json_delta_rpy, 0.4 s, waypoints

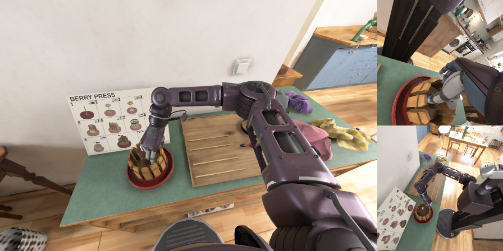R 385 51 975, 2 9 -100, -87 50 3, 47, tips 12 3 105, 14 77 106, 3 48 92, -8 34 54, -18 33 49. Base. Camera 129 -16 1383, 67 -13 -74, -19 -98 0

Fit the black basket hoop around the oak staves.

{"arm": {"position": {"x": -0.1, "y": 0.0, "z": 0.0}, "grip": 1.00, "thumb": {"thumb_x": 0.0, "thumb_y": -12.9, "thumb_z": -2.3}, "index": {"index_x": 5.5, "index_y": 12.2, "index_z": -2.1}, "middle": {"middle_x": 1.7, "middle_y": 41.5, "middle_z": 12.9}, "ring": {"ring_x": 0.0, "ring_y": 0.0, "ring_z": -0.2}, "little": {"little_x": 0.6, "little_y": -0.4, "little_z": 0.7}}, "base": {"forward": 0.0, "left": -0.1, "turn_left": 0.0}}
